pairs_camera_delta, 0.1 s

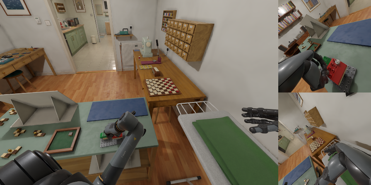R 366 91 357, -78 13 62, 57 -27 78, 96, tips 17 -13 122, 29 106 124, 6 107 125, -18 107 121. L -149 259 662, 0 79 61, 96 17 -22, 0, tips 17 -40 106, 24 -50 108, 6 -44 65, -14 -43 58. Camera 684, 0 -80 -60

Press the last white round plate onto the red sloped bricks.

R: position x=+0 y=-1 z=+1 rotation rx=-0.1 ry=+0.0 rz=+0.0 | L: position x=+0 y=+0 z=+0 rotation rx=-0.5 ry=+0.0 rz=+0.1 grip=+1 thumb thumb_x=+1 thumb_y=-9 thumb_z=-3 index index_x=-1 index_y=+8 index_z=-5 middle middle_x=+0 middle_y=-1 middle_z=-1 ring ring_x=+0 ring_y=+0 ring_z=+0
